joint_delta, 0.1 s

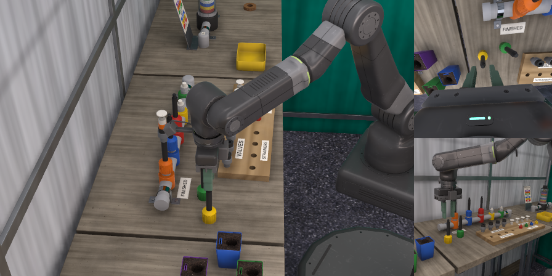R joints -67 43 60 0 78 40, 356 523 134, 0 0 -100, 45 -89 0, 30. Torso joints 404. Base. Camera -189 1369 1063, 43 -66 -62, -84 -53 -1

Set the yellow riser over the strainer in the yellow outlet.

R500506509500485500500 B500500500
